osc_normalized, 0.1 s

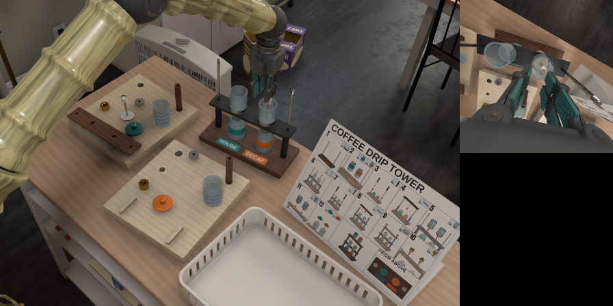R 860 -559 1134, 0 0 -100, -21 -98 0, 27. Base. Camera -210 -840 2089, 63 22 -75, 35 -94 2

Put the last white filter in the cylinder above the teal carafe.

[-0.086, 0.122, -0.012, 0.000, 0.000, 0.000, 0.41, 0.000, 0.000, 0.000]
